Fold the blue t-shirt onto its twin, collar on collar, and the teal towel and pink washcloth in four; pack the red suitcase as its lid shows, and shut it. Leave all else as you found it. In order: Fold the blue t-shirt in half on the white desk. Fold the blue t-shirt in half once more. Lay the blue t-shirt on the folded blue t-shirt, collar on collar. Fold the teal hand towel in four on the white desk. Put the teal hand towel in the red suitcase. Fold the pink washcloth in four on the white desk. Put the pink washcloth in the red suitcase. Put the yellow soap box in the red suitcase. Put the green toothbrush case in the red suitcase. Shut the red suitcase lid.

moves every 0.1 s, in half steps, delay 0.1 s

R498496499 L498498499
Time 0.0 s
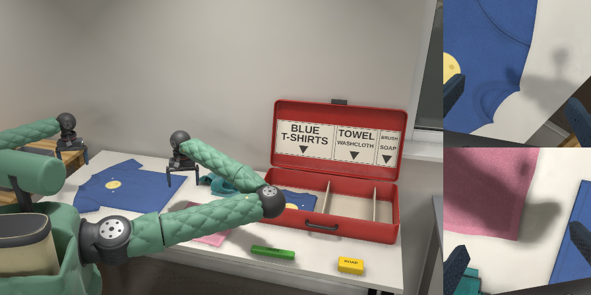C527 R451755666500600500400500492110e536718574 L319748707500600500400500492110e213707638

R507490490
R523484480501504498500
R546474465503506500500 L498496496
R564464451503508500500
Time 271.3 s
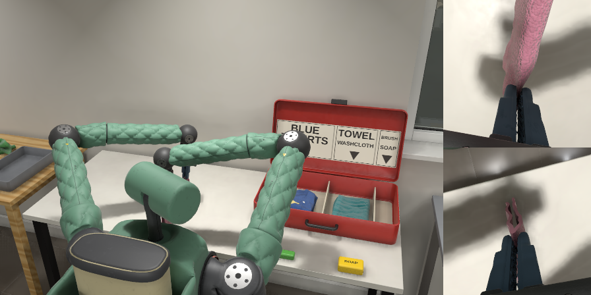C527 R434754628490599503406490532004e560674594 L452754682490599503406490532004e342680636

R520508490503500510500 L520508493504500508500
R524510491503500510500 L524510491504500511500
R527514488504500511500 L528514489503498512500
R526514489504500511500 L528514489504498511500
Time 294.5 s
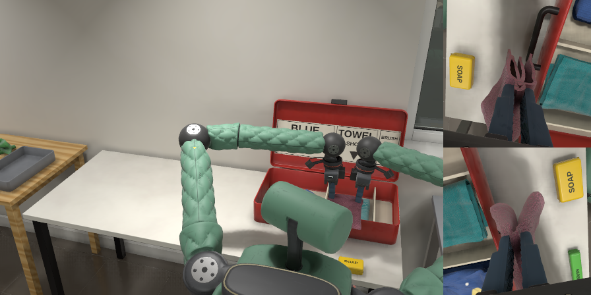C527 R624733595494600503468500405010e717687505 L602733602507600498532500595009e472673611

B500492500
R497496498498500499500
hold
hold
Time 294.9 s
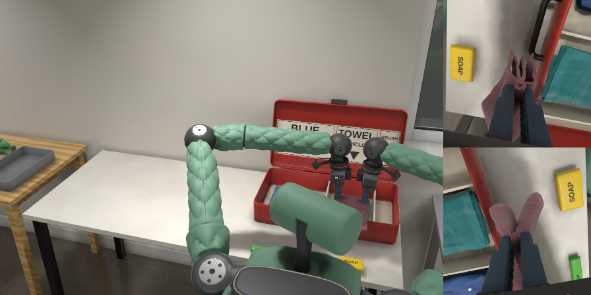C527 R627733594494600502468500405010e719687504 L604733602507600498532500595009e474673610

R501498498
hold
hold
hold
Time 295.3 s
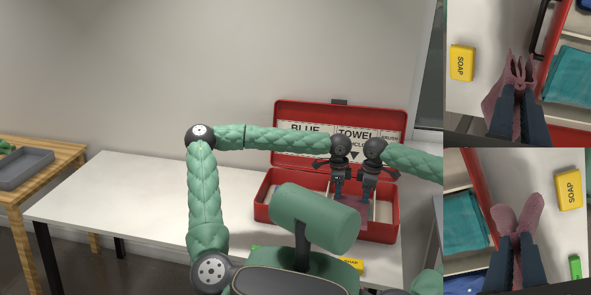C527 R627733594494600502468500405010e719687504 L605733602507600498532500595009e475673610

hold
hold
hold
R500504500 L498504499499500502500
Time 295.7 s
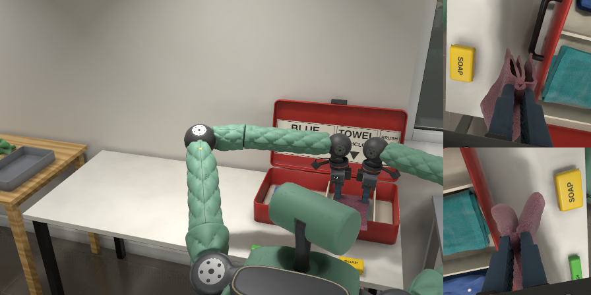C527 R627733594494600502468500405010e719687504 L604733602507600498532500595009e474673610

R499512502497500500500 L500512500496500502500
R500522503493500502500 L500522503494500501500
R501526506492500504500 L501526506493500502500
R502526511492498504500 L502526511492500504500
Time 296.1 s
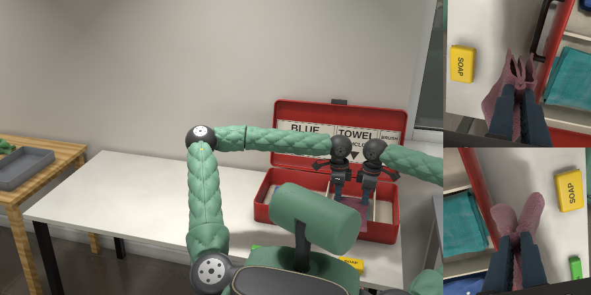C527 R627736595493600499468497405010e719690506 L605736602506600495532503595009e476676612

R505522516493498502500 L504522515490500503500
R506516522490500503500 L506516522492500501500
R506508525490500503500 L506510525490500503500e520524510
R507504528490500503500e484508531 L507504528490500503500e524518508
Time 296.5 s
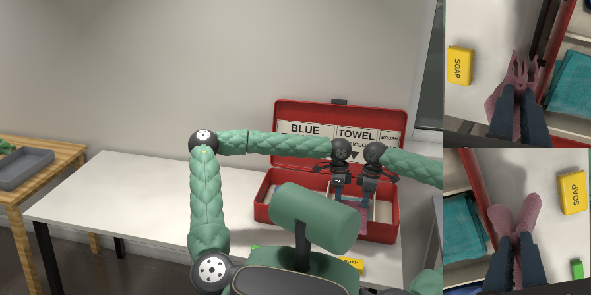C527 R629741599490599493469490405010e718693510 L606741606504599489532509594009e478680613

R507502528490500503500e484506531 L507504528490500503500
R507502528492500501500 L507502528493500502500
R508502529492500501500 L508502529493500502500
R508502529492500504500 L508502529492500504500
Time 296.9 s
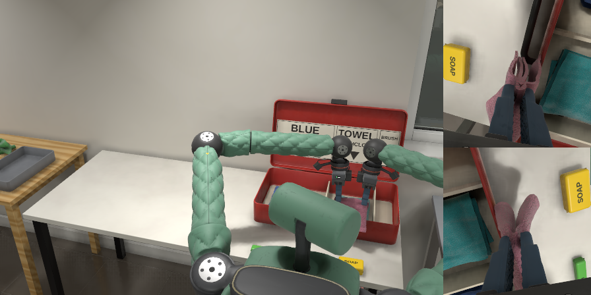C527 R631742605489598486469484406010e716693514 L608742612502598482531516594009e482683615

R507502528492500504500 L507504528490500503500
R507504528492500501500 L507504528492500501500
R506506529492500501500 L506506529492500501500
R506506529492500501500e480508533 L507506528492500504500
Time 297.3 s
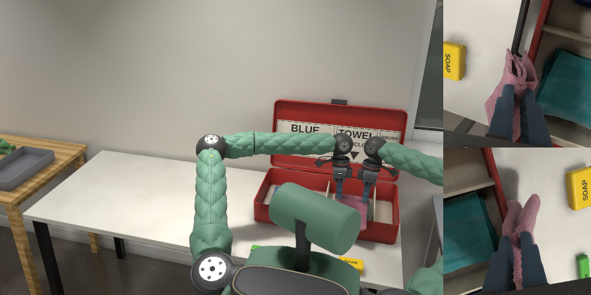C527 R633744611486597480470477408010e713695519 L610744618500597476531523592009e485687616

R507506528492500504500 L508506526492500504500
R508506526492500504500 L508506526493500502500e532522507
R508508526490500503500 L506508529492500501500e531520506
R507508528492500501500 L507508528490500503500e534522505
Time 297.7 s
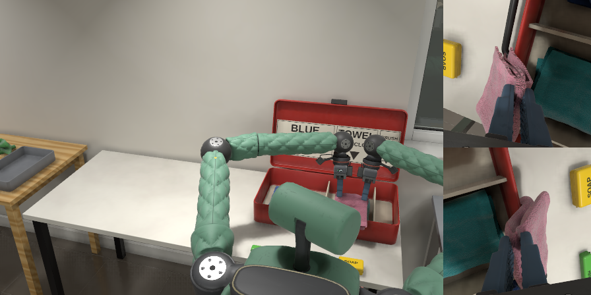C527 R635746617484595474470471409010e710696524 L612746624498596470530529591009e490690617

R507510528492500501500 L505510526490500503500
R506514525493500502500 L506514525493500502500
R506514525494500501500 L506516525496500502500
R506516522494500501500 L506518522496500502500
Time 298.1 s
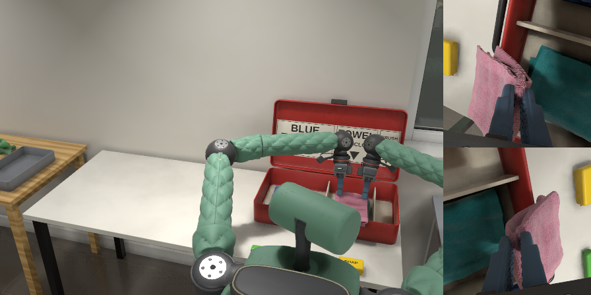C527 R637749623482593469471465411010e707699529 L614749630496593464529535589009e494694618

R504516521 L506516519
R502512511 L502512511497500500500
L499502504
R497496498500500500500
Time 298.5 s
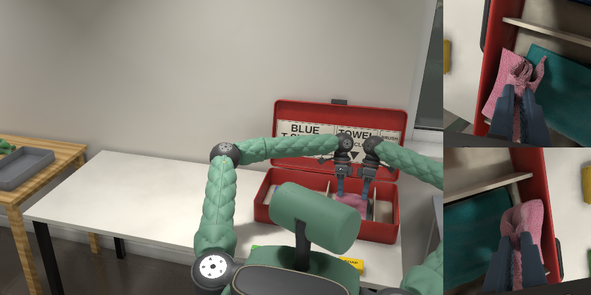C527 R638752627482593467471463412010e706701531 L616752634495593462529537588009e496696618

hold
hold
hold
L496498499
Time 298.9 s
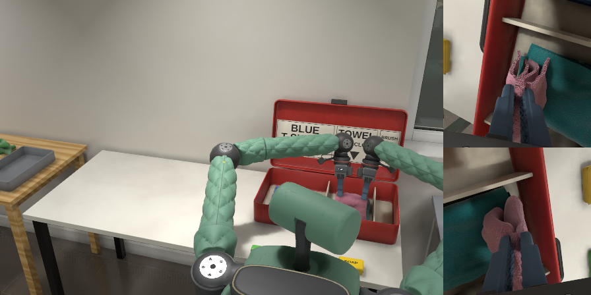C527 R638752626482593467471463412010e706701532 L616752634495593463529537588009e496696618

L496498499
hold
hold
R502506507497500500500 L500506507497500500500
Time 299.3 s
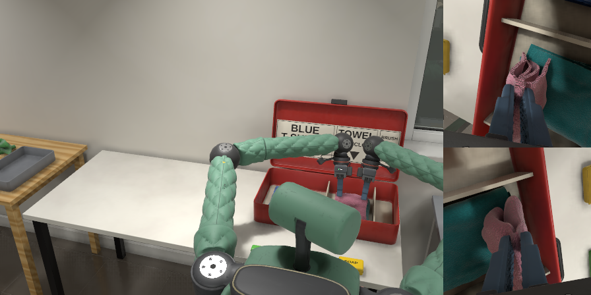C527 R638752627482593467471463412010e706701532 L615752634495593463529537588009e496696618

R505516516496500502500 L502516517496500502500
R504524521494500501500e477518530 L506524522494500501500
R504524521494500501500 L504524521496500502500e533526502
R504522518 L502524517e533524502
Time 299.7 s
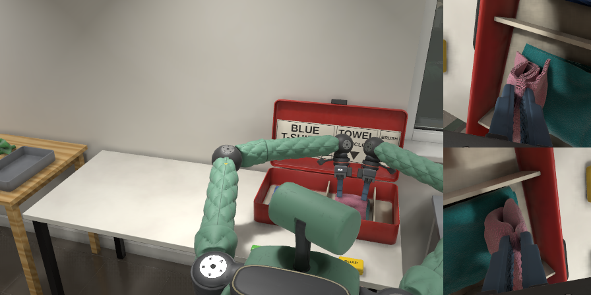C527 R639756630481591464471460413010e703702535 L617756638494591460529540587009e500700619

R505524514 L502522514e526526502
R503526512500500500500 L504526515498500499500e528532503
R504526515497500500500 L504526515
R504526518 L502528517497500500500
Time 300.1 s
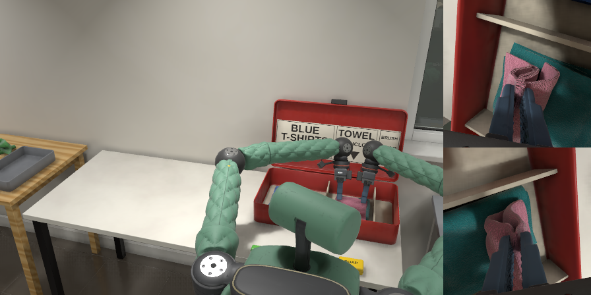C527 R640762633480591463472459413010e702705538 L618762641494591458529541586009e502703619

R503526520 L504526518
R504520521 L506522522
R508516523 L506516522
R508516526 L506516525
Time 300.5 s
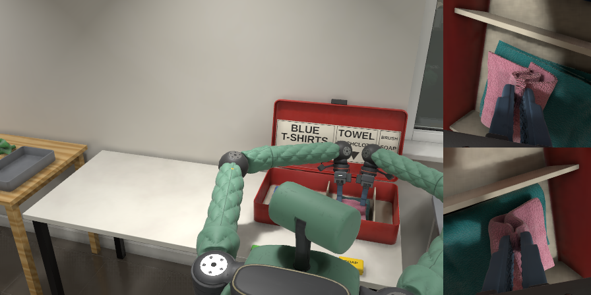C527 R642767638480590462472458414010e699709541 L619768646494590458528542586009e506707619

R505516526 L505516526
R507514528 L507514528e544522495
R508512529e466518535 L507512528
R508510526e467514530 L508508529
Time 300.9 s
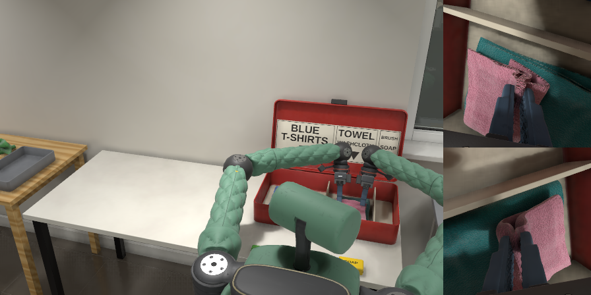C527 R644771644480590462472458414010e695711545 L621771651494590457528543586009e511709619

R507508528 L507508530
R508508529 L507510528
R508508529 L507508528
R506506522 L506506522
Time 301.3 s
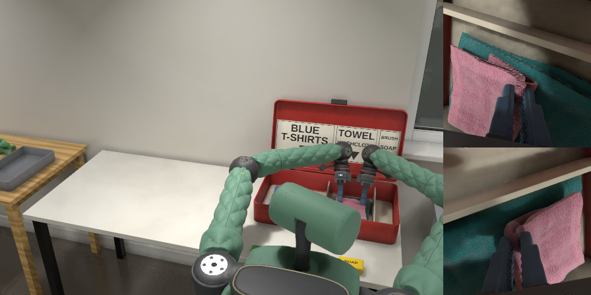C527 R646773650480590462472458414010e691713549 L623774658494590458528542586009e517712618

R504504515 L504504515
R501500508 L500500507
hold
hold
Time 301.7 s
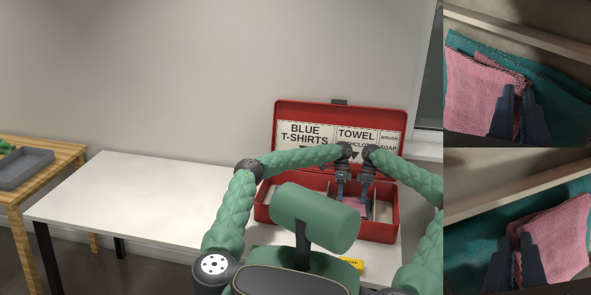C527 R647775654480590462472458414010e689714551 L624775661494590458528542586009e519713618

hold
hold
hold
R498496499500500500520 L497496500500502500522
hold
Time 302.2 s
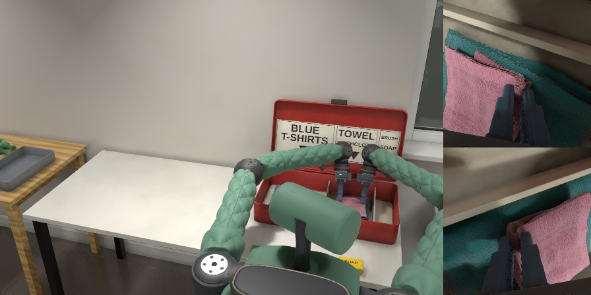C527 R647775654480590462472458414017e689714551 L624775661493590458529542586009e519713618

R500494497 L498494499
L501492498
R498492499
L500494500
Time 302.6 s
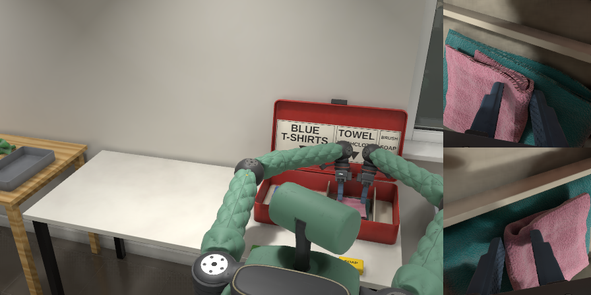C527 R647774653480590462472458414030e689713551 L625774661493590458529542586031e520713618

R498494499 L498494499
R498494499 L498494499
hold
hold
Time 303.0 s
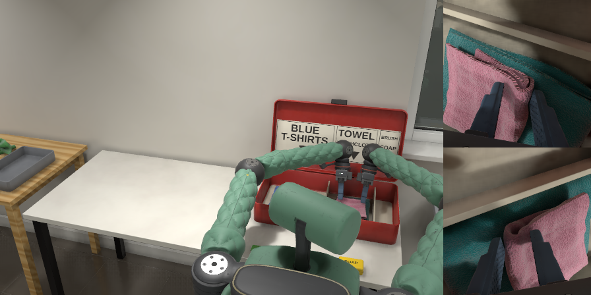C527 R647774654480590462472458414030e689713551 L625774662493590458529542586031e520713617

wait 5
L498496496
hold
hold
hold
R500484500504502498510 L496484502506500499510
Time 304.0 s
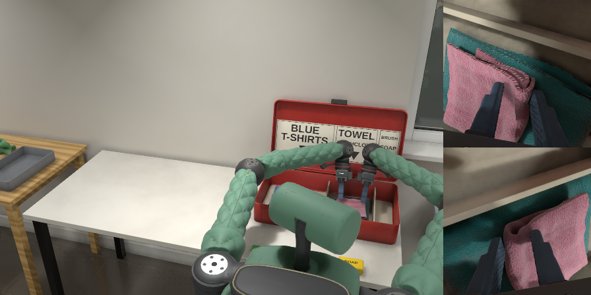C527 R647774654480590462472458414030e689713551 L625774661493590458529542586031e520713617

R502468504510502497500e491490506 L496468505511500496500e507488498
R504448505516500495500e498476499 L495446506518498493500e497470498
R505436504520500493540e503472492 L491438506520498493516e487464498
R503436492522500491500e513472482 L479436502523500492500
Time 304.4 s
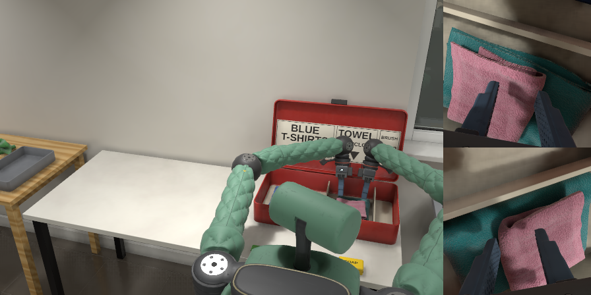C527 R649765655483594472470468410060e692707547 L624765663497595468530532590057e515704617

R502444481522500491500 L468446493524500495500
R498456469520500490500 L455456484520500497500
R497462460518500489500 L448462476518500499500
R495468456516500489500 L446466472518500499500
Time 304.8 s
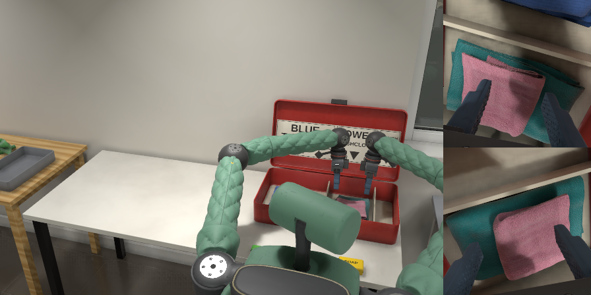C527 R649756649490598486468483407080e700700538 L616756660499598483530517594057e500695618

R494466455514498491500e524480468 L444466471518502499500e441470496
R495466454514498491500 L447468470518502499500e445470494
R495468456514500491500 L449470472517500498500e448476493
R496476462510500493500 L455474476513500500500
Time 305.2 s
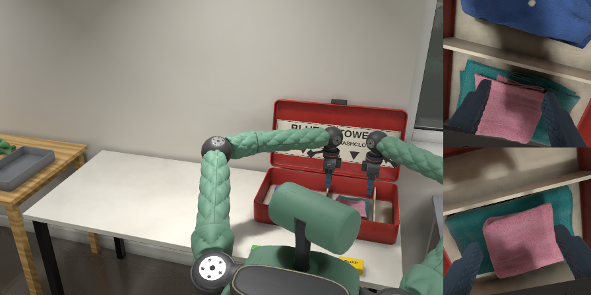C527 R648750640497600497468496405080e707694528 L606750654500600496531504595057e485686616

R496480472506500495500 L465480484510500500500
L482490491
R499496494501500498500
R498498499
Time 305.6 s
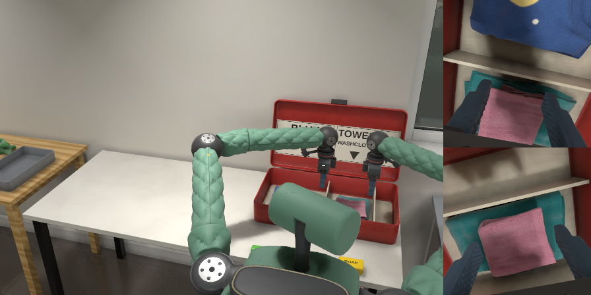C527 R648748637500600500468500405080e709693525 L601748652500600501531499595057e480684615

hold
L498494496
hold
L497496498
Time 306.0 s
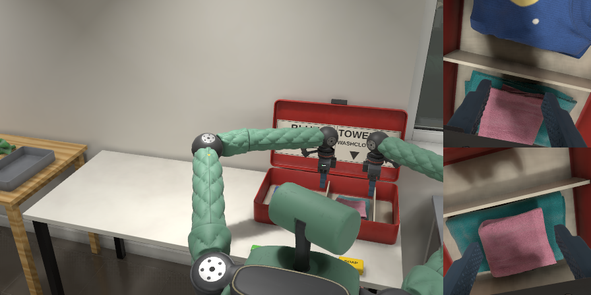C527 R648748637500600500468500405080e709693525 L602747652500600500531500595057e480684615

hold
L497498500
L497498500
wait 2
R491496486500508500528 L487498488
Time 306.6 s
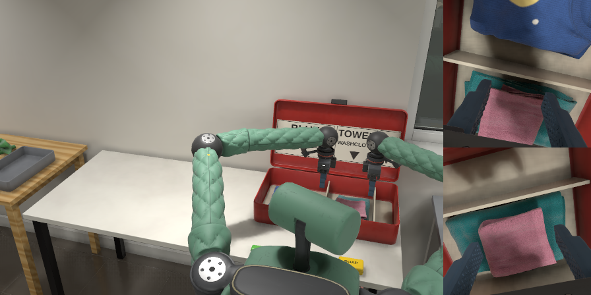C527 R648748637500600500468500405080e709693525 L601748652500600500531500595057e480684615

R484498471500516500500 L471498476
R475498454500526500500 L454498461
R468496443501532498500e509494484 L443496450e451500496
R465496436500536500500e510492483 L436498445e443500492
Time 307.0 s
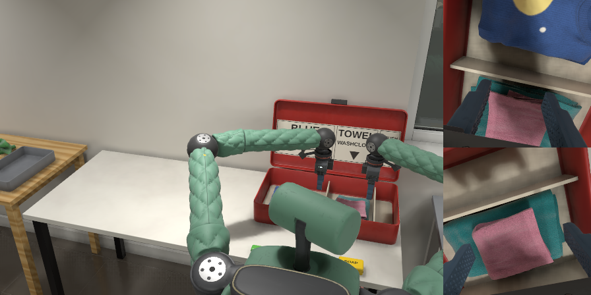C527 R645748630500600500456500410108e711691521 L595748647500600501531499595057e471683614

R466498435500536500500e510494483 L436498445e444500491
R467502438500536500500e508498486 L440502447
R468500439500536500500e508498486 L441500448
R468498436497536500500e508496486 L441500446
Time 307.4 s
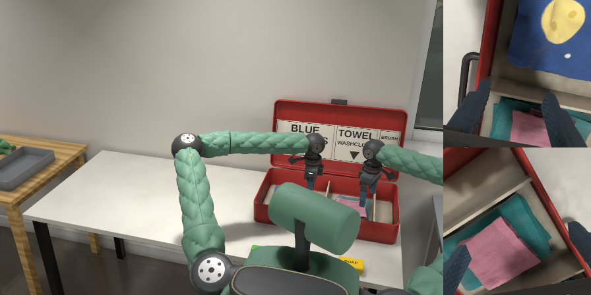C527 R638748617500600501434501425108e714689515 L583748636500600501531499595057e457682610

R467500438497536500500e507496488 L441500446497498500500
R467502438500538500500e507498488 L442500447
R468502439500536500500e504494488 L445502446
R470502440500536500500 L448502446500500500500
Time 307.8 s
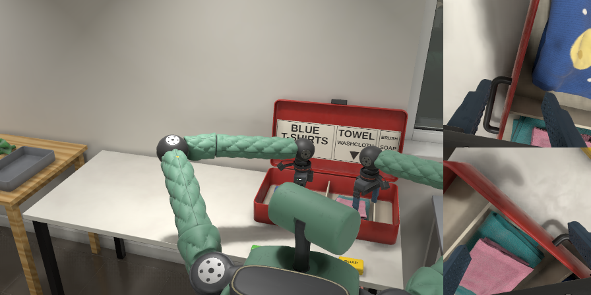C527 R631749605500600501416501445108e716686510 L571749625500600500530500595057e444682607

R468504439500536500500 L449506444
R468506439500536500500 L454506445
R470508440499536502500 L458508446499498502500e466508489
R470510443499536502500 L461508446e468506489
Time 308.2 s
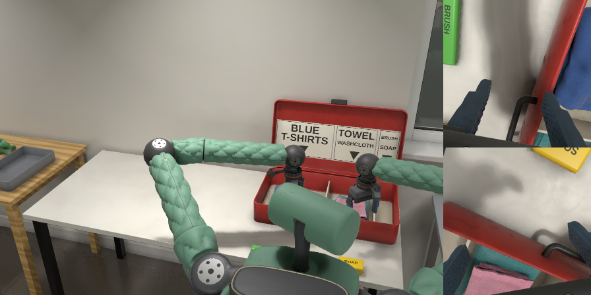C527 R625750592501600501405501469108e718685506 L561750614501600500530499595057e434684603

R470510443497536500500 L461510446500498500500e465508486
R472510444498536499500 L462510447
R474510445500536500500e498492496 L464510448
R474510448500536500500 L467512450499498502500
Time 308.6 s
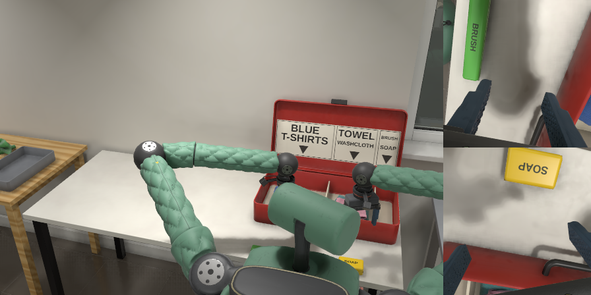C527 R619753581501600500400501494108e718683504 L553753603500600501529499596057e426685599

R476512449500536500500 L469514452
R478516453500534500500 L472516454
R478522459499532502500 L474522458
R480542463499522502500 L476542465e484520498
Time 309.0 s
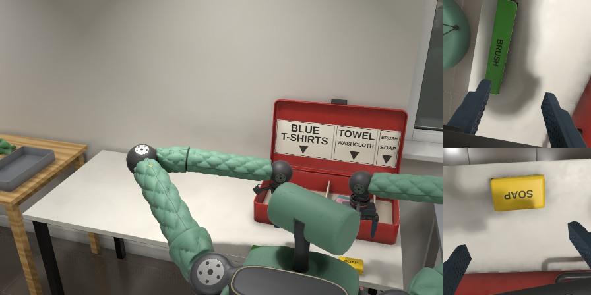C527 R614756571501600500402501519108e718682503 L547756594500600500528500596057e421687597

R484560471500512500500e498522519 L480560470e489526504
R492558481e498522519 L487558480500498500500e497528508
R497544490500502500500 L493544490e503524510
R498524496 L496524495500500500500
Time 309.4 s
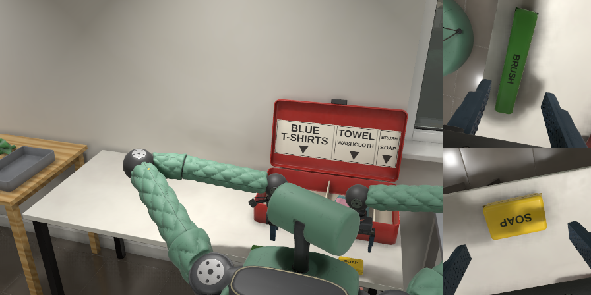C527 R612768566501600500404501527108e718685506 L543768589500600500527500596057e419692598

R500506497 L500506497
hold
hold
L501496498
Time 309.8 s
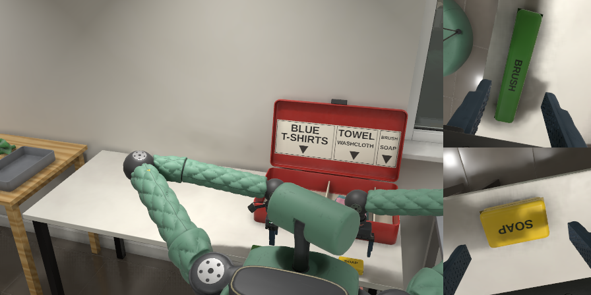C527 R611770566501600500404501528108e718686506 L543770588500600500528500596057e419693598

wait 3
L502498497
hold
hold
L501496498
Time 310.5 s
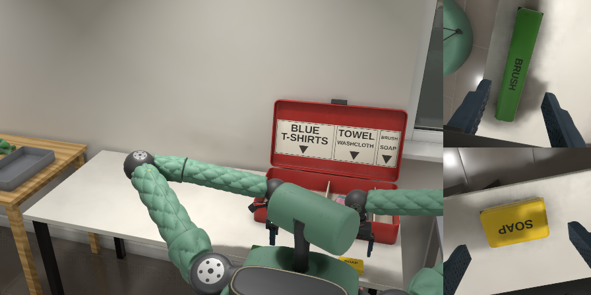C527 R612770566501600500404501528108e718686506 L543770588500600500528500596057e420692598

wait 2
R501506498500502500500 L500506497500500500492
R501514498 L500514497
R501526498 L498526496
R501532498 L498532496
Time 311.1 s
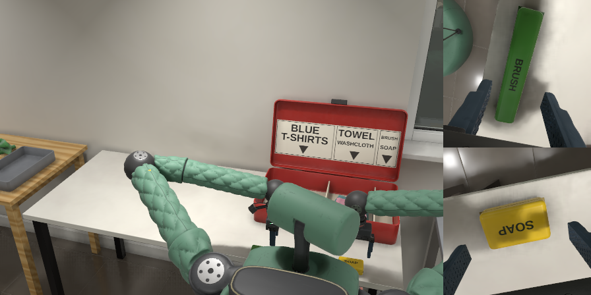C527 R612772566501600500404501529108e718687507 L543772588500600500528500596049e420694599

R501536498 L495536496
R500536497 L496536495
R500536497 L496536495e508518509
R502534497 L496536495e508516509
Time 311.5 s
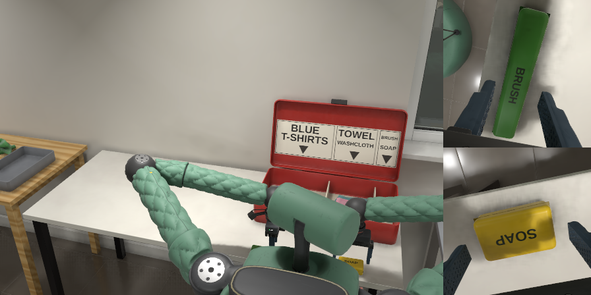C527 R612780566500600500404501529108e718692509 L542780588500600500528500596049e420698600

R502528497502500501500 L498528496e507514508
R501520498 L498520496
R501510498 L500510497
hold
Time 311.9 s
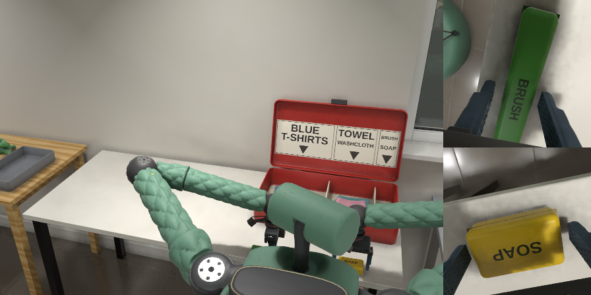C527 R612786566500600500404500529108e719695510 L542786587500600500528500596049e421700601

hold
hold
R498496499500500500497 L500496497500500500497
L500496497500500500497
R500498497
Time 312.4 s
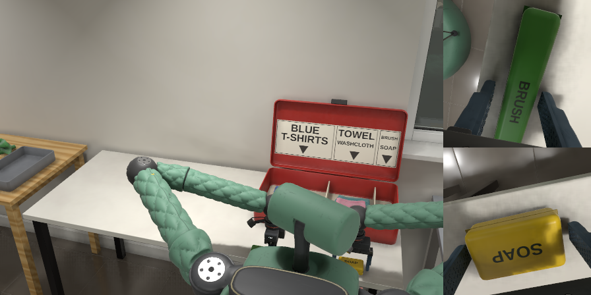C527 R612786566500600500404500529105e719695510 L542786587500600500528500596046e421700601

R501498498500500500497 L501498498500500500497
hold
R500498497500500500497 L501498498500500500497
R500498497
